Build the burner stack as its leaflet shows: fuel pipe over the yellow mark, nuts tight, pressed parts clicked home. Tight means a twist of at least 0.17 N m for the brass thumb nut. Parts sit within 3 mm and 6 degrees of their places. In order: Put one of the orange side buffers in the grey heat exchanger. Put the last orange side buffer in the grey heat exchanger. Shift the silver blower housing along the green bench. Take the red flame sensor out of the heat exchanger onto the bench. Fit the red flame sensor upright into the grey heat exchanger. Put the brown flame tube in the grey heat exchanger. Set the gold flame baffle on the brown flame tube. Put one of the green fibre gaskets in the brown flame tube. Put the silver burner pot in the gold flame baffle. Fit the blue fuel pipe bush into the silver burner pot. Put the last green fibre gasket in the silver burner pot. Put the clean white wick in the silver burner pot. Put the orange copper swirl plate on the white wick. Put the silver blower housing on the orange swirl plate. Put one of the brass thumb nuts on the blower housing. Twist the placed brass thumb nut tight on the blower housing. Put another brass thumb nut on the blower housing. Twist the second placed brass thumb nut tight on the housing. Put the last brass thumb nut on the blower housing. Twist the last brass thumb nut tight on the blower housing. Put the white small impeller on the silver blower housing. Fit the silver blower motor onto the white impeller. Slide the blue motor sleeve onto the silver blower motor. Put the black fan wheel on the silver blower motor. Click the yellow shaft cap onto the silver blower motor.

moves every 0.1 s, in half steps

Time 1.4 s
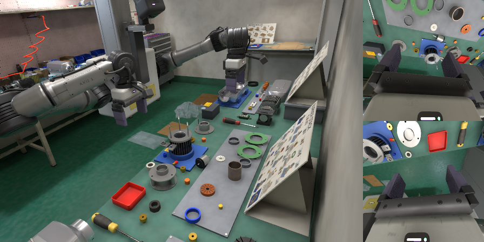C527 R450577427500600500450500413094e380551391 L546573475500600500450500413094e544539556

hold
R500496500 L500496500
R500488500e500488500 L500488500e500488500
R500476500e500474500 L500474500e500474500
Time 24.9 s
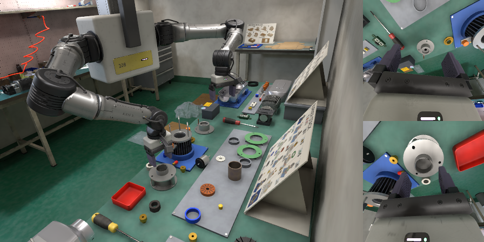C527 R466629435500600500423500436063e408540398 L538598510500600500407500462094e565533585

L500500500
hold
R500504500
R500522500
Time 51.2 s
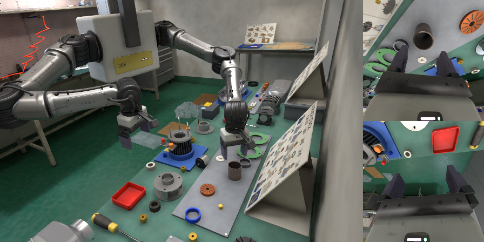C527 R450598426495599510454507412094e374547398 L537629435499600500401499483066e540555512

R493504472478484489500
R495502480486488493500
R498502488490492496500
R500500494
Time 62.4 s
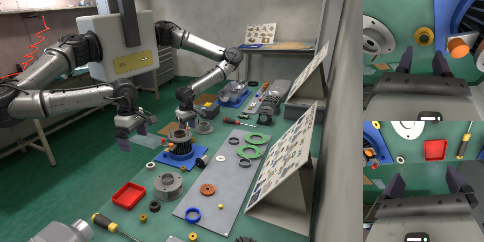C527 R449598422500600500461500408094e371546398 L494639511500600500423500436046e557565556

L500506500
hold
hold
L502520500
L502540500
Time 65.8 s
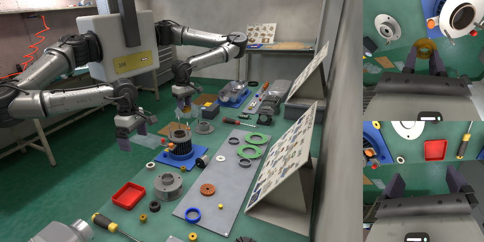C527 R449598422500600500461500408094e371546398 L492603503500600500418500443031e561544546

L464430399500534500500
L462466395500536500500
L471530421500528502500
L482584455498516502500e473548465
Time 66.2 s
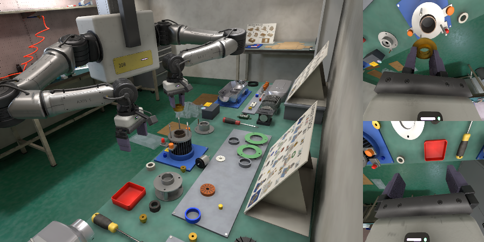C527 R449598422500600500461500408094e371546398 L485596484500600501407500464031e554539527

L493604484498506500500e482560489
L498592496e488552498
L500566500
L502544502
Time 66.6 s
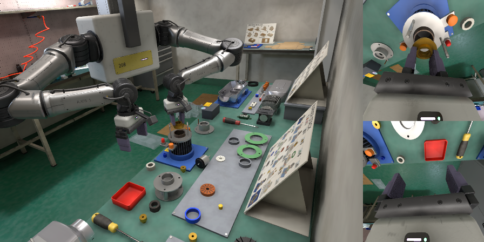C527 R449598422500600500461500408094e371546398 L484614482500600500406500466031e551550525

L502522502
hold
L500500500
hold
hold
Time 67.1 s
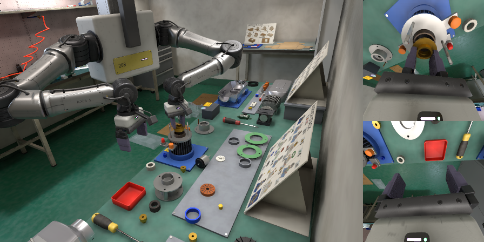C527 R449598422500600500461500408094e371546398 L484617482500600500406500466031e551552526

L500504500
L500508500
L500510500
L498510500
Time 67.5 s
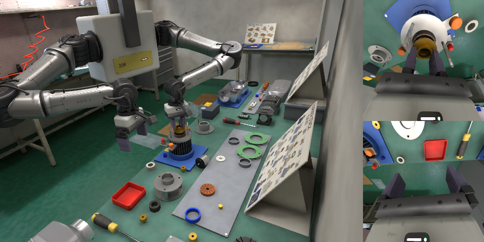C527 R449598422500600500461500408094e371546398 L484619482500600500406500466031e550553526

L500508500
L500508500
L502510500
L500510500
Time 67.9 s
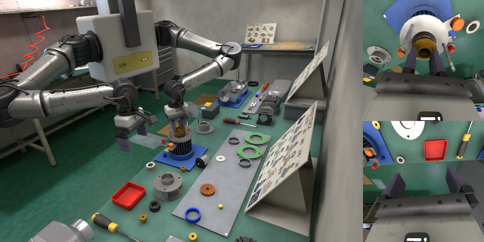C527 R449598422500600500461500408094e371546398 L484621482500600500406500466031e550554526

L500510500
L500510500
L500510500
L500508500
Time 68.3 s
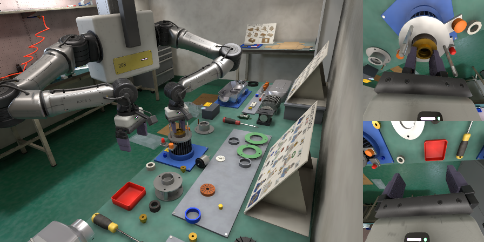C527 R449598422500600500461500408094e371546398 L484623482500600500406500466031e550555526

hold
L500502500
hold
hold
hold
L500500500500500500510
L500500500500500500506
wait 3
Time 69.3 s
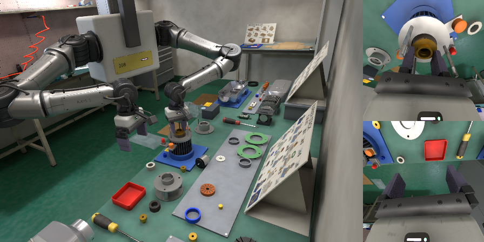C527 R449598422500600500461500408094e371546398 L484623482500600500406500466041e549556526

hold
L500496500
L500476500
L506452502
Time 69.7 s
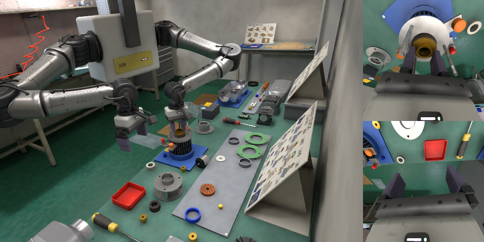C527 R449598422500600500461500408094e371546398 L484621482500600500406500466037e550555526

L532432507500496500500
L565426514500490500508e540440549
L595438523502486500500e549440576
L611458526502482500500e547450594
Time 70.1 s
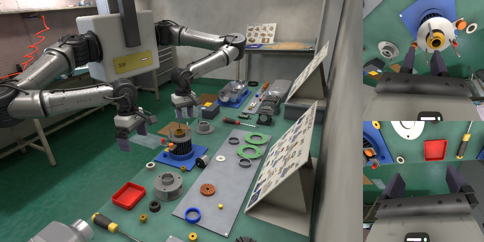C527 R449598422500600500461500408094e371546398 L496607485500600500408500461037e557544535

L619482528500482500500
L621498528500482500500
L621520528500482500500
L619536528500482500500
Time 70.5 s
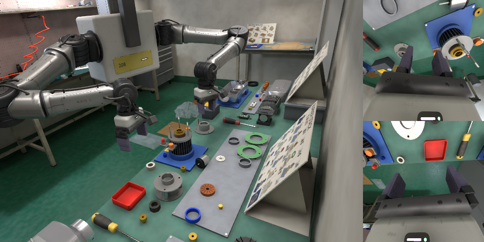C527 R449598422500600500461500408094e371546398 L520606490499600500414499449045e564540556

L615550528500482500500
L611556526500484498500e502512554
L609558526500484498500e500512542
L611558524500484498500e499510536
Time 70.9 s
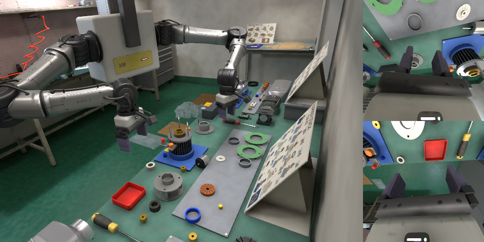C527 R449598422500600500461500408094e371546398 L544617496499600500421500439045e565542569

L611560526500482500500
L609560526500482500500
L607556524500484498500
L601552522500486498500
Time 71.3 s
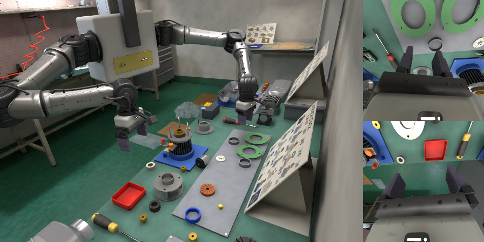C527 R449598422500600500461500408094e371546398 L566629501499600501429500430045e564546574

L587546519498486498500
L571538513498488498500
L550528510500492500500
L532518505500496500500
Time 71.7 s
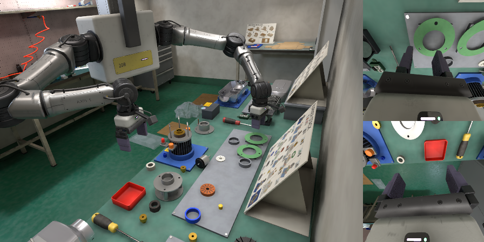C527 R449598422500600500461500408094e371546398 L582638505499600500435500424045e563551573

L516508501e500500494
Le502494494
hold
hold
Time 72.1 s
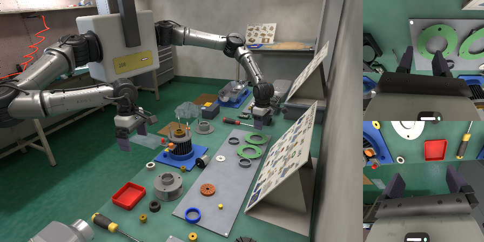C527 R449598422500600500461500408094e371546398 L584639505500600500435500424045e563550572

hold
hold
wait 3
L500520502
L500540504
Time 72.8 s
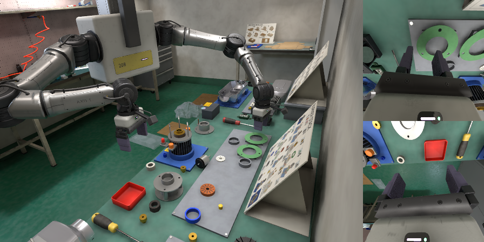C527 R449598422500600500461500408094e371546398 L584641505500600500435500424045e563551571

L498548504
L500542502500498500500
L502536500
L500530500
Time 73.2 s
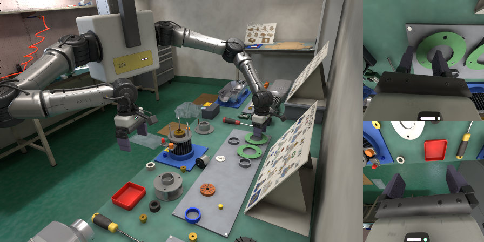C527 R449598422500600500461500408094e371546398 L584650505500600500436500423045e561556569

L500518502
hold
hold
L500498500500500500460
L500500500500500500460
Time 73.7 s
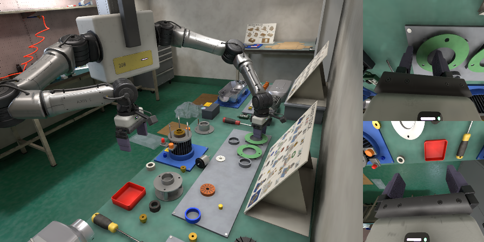C527 R449598422500600500461500408094e371546398 L584651506500600500436500423045e561558568

L500500500500500500460
hold
hold
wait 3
L500500500500500500460
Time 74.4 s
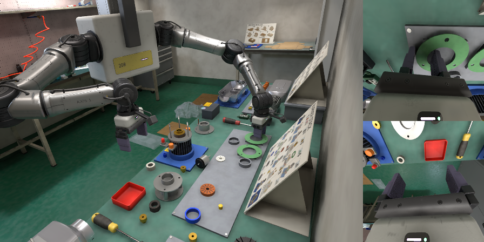C527 R449598422500600500461500408094e371546398 L584651506500600500436500423033e561558568

L500500500500500500467
hold
hold
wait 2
L496476498
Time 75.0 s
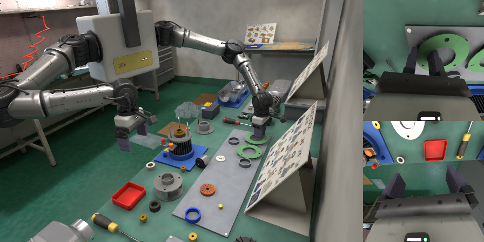C527 R449598422500600500461500408094e371546398 L584651506500600500436500423029e561558568

L484450497
L454430490
L421426485e513456520
L397428478e510458512
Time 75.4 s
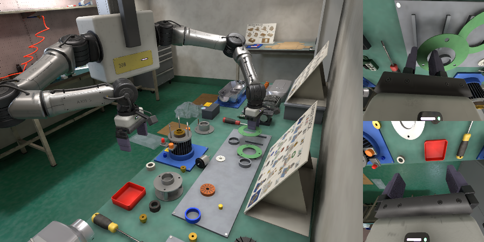C527 R449598422500600500461500408094e371546398 L572637503500600500436500423029e563550573

L389430476
L387432476
L385434478
L385434476
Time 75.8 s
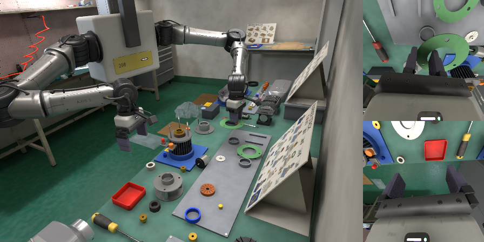C527 R449598422500600500461500408094e371546398 L549623499500600500436500423029e564545573

L385434476e503480462
L385434474e502480452
L381440474e500484440
L379446474
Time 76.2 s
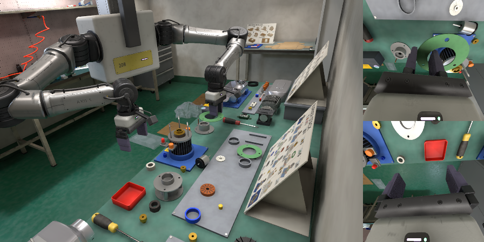C527 R449598422500600500461500408094e371546398 L525610494500600500436500423029e565541564

L377454475
L377462475
L379470474
L393484478e470508405
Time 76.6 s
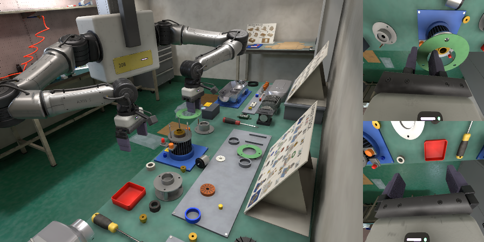C527 R449598422500600500461500408094e371546398 L500602488500600500436500423029e561542545

L413498483
R500500500 L450514490
L480526497
L498522500
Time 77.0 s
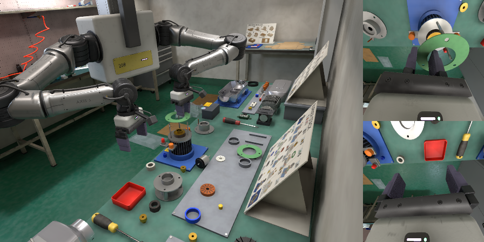C527 R449598422500600500461500408094e371546398 L491605487500600500436500423029e556545534

hold
L502500500500502500500
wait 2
L500500500
hold
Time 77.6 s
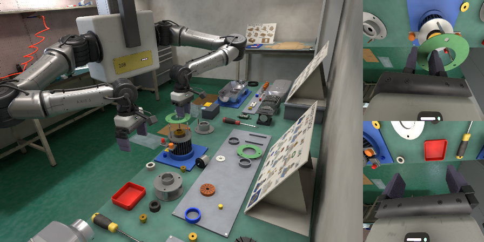C527 R449598422500600500461500408094e371546398 L491606487500600500435500424029e556546534

L500502500
L502506500
L502510500
L502510500
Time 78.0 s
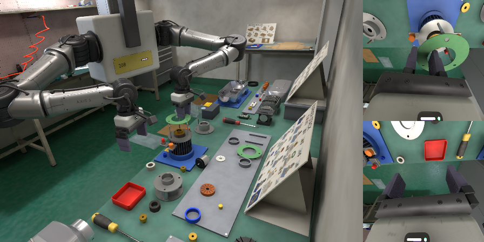C527 R449598422500600500461500408094e371546398 L491607487500600500435500424029e556547535

L500510500
L500510500
L498510500
L498510500
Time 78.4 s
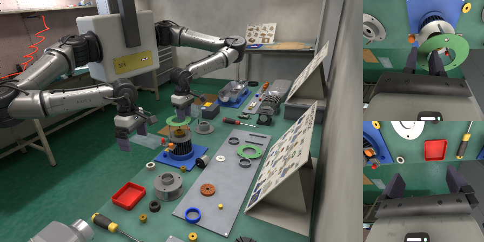C527 R449598422500600500461500408094e371546398 L491609487500600500435500424029e556548535

L500510500
L500512500
L500512500
L500510500
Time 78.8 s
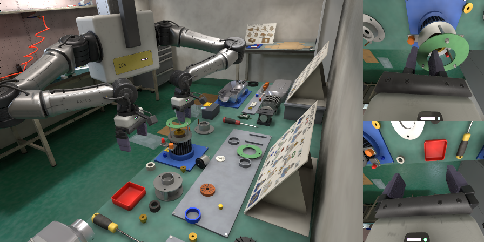C527 R449598422500600500461500408094e371546398 L491612487500600500435500424029e556550535

L500510500
L500510500
L500512500
L500510500
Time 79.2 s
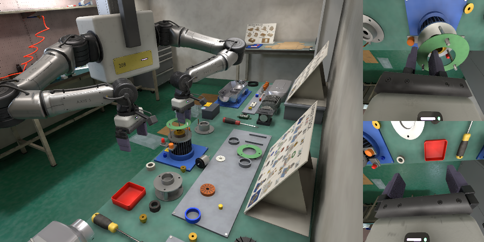C527 R449598422500600500461500408094e371546398 L491613487499600500435499424029e556551535

L500514500
L500518500
L500520500
L500498500502500500500
